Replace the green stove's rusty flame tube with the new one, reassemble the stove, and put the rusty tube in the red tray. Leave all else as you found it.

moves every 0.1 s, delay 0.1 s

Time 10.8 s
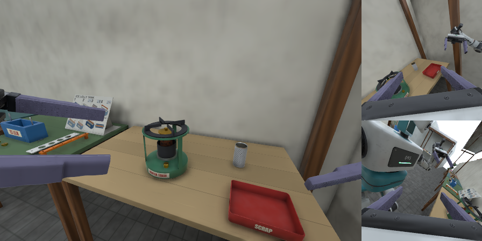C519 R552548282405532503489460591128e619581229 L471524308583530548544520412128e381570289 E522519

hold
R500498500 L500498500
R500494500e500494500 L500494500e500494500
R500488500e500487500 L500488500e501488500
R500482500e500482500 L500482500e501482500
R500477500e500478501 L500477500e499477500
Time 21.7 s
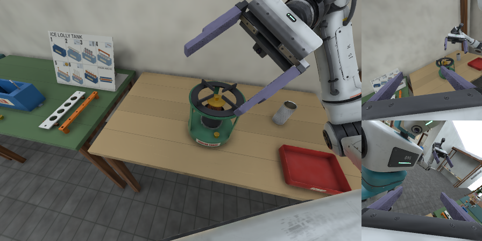C550 R514538305420532449440460569128e597571301 L432514281541530586586519452128e369560209 E487550

B519498426
B518498430
B517499434
B516500438
B515500443
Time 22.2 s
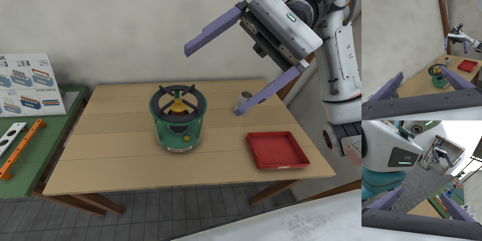C550 R514538305420532449440460569128e598571301 L432514281541530586586519452128e369560211 E487550

B513499449
B511499456
R500500500 L500500499 B510499462
L499500499 B508500469
B506500476
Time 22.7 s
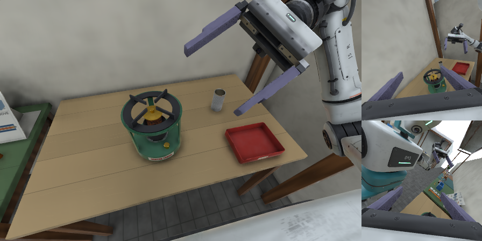C550 R514538306420532449440460569128e599572300 L432514281541530586586520453128e369560213 E487550

B504500484
R499500499500499500500 L499499498 B503500491
L499500499
hold
hold
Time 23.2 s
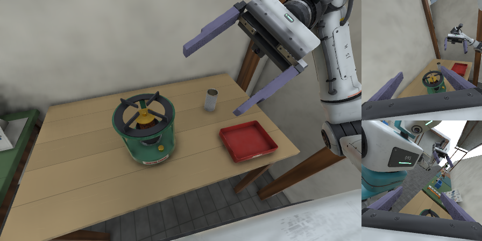C550 R513539306420532448439460569128e599571299 L432514281541530586586519453128e369560215 E487550

hold
hold
hold
R500507508498506498460 L498505508500502499460
R501513516496512496460 L497512517499504498460
R501515519495515495460 L501521526498506497460
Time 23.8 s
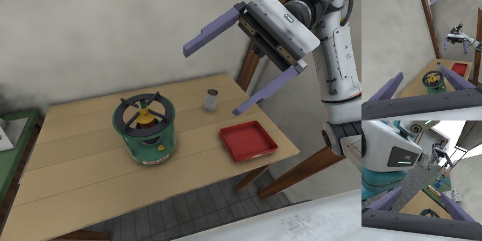C550 R513540307419532451441462571128e600572299 L432515282542529586585519452128e369562216 E487550

R501515519495516494500 L507527531498508496460
R501514518495516494500 L512532533496509496460
R501513517495516495469 L516535532495508496460
R502513516495516495500 L519536531493507497500
R502512515495516494500 L520536530491505499500
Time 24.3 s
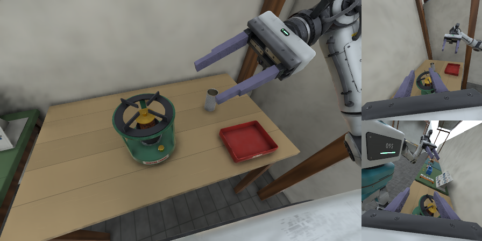C550 R514547317411537473462475589080e609572291 L436530298556531577578510438040e375575218 E487550

R502511515495516494500 L521537529490502501500
R502511515495516495500 L521538527489500503500e493483516
R502512515495516495500 L521537527487498505500e495483530
R502512515495516494500 L520536526486496507500e501487543
R503512514495516494500 L519535524486494508500e509493550
